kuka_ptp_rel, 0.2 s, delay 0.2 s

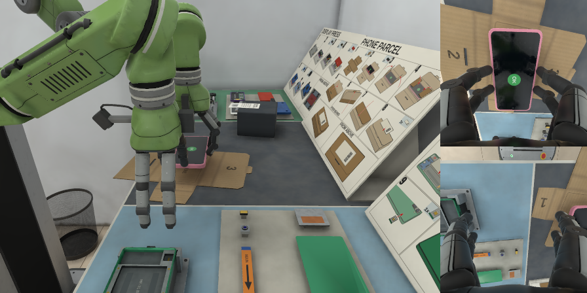R joints 3 -20 36 99 120 155 23, 397 -186 898, 0 11 -99, -1 99 11, 126, tips 19 -74 146, 18 75 146, -18 75 146, -18 -74 146. L joints -29 -26 71 54 137 123 -13, 410 15 874, 0 1 -100, 100 1 0, 68, tips 18 43 146, 18 -41 144, -18 -41 144, -18 43 144. Torso joints 773. Base. Camera 505 -590 1160, -4 90 -42, 100 4 -2

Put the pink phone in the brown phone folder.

R: GRIP(108.4)
R: SET_thumb({thumb_x 0.0, thumb_y 7.6, thumb_z 0.0})
R: SET_index({index_x 0.0, index_y -8.5, index_z 0.0})
R: SET_middle({middle_x 0.0, middle_y -8.6, middle_z 0.0})
R: SET_ring({ring_x 0.0, ring_y 8.5, ring_z 0.0})
L: PTP_REL {A1 0.18, A2 -0.92, A3 -1.65, A4 0.76, A5 1.69, A6 -3.03, A7 -1.89}
L: GRIP(53.5)
